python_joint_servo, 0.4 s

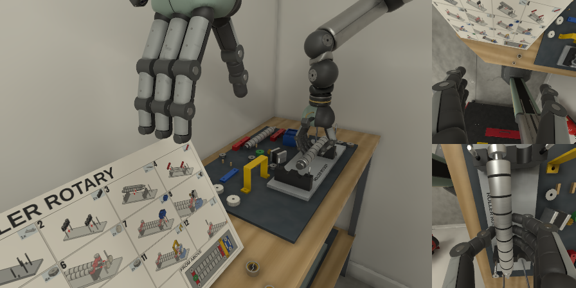R joints 70 56 -104 114 -66 -23 150, 390 -271 95, 0 0 -100, 100 -9 0, 23, tips 0 -21 144, 23 20 146, 0 20 146, -23 20 146. L joints 137 53 -126 134 -74 22 -105, 398 258 393, 0 0 -100, 0 -100 0, 126, tips 0 76 145, 23 -74 147, 0 -74 147, -23 -74 147. Torso joints 935. Base. Camera 227 489 473, 52 -74 -43, -83 -55 -6
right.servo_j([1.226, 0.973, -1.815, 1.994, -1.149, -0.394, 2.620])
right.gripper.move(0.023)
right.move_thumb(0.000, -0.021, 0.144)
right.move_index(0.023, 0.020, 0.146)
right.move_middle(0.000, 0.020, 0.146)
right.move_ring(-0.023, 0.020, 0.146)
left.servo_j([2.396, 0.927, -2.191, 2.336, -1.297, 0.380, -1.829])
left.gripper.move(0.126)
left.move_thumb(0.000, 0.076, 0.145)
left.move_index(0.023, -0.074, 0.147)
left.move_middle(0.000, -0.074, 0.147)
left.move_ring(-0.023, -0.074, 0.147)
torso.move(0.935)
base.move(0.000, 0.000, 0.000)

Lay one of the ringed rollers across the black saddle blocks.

right.servo_j([1.211, 0.962, -1.820, 1.993, -1.138, -0.417, 2.618])
right.gripper.move(0.009)
right.move_thumb(0.000, 0.007, 0.131)
right.move_index(0.023, 0.005, 0.141)
right.move_middle(0.000, 0.004, 0.140)
right.move_ring(-0.023, 0.003, 0.140)
